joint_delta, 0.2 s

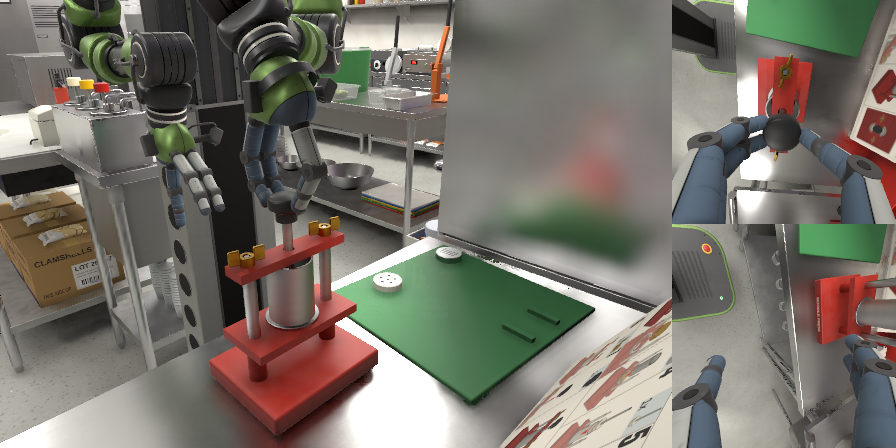R joints 1 -44 137 0 -108 0, 223 -225 1038, 43 -1 -90, 90 -3 43, 126, tips 0 -75 146, 12 74 147, -12 74 147. L joints -54 30 78 -32 -84 -128, 480 -228 1128, 0 0 -100, 100 2 0, 30, tips 0 23 143, 12 -25 145, -12 -24 145. Torso joints 845. Camera 897 -526 1307, -68 62 -39, 67 74 -1

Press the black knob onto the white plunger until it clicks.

R501501500500500499500i500500500m500500500 L500499499497503502485t500486495i500512497m500512497
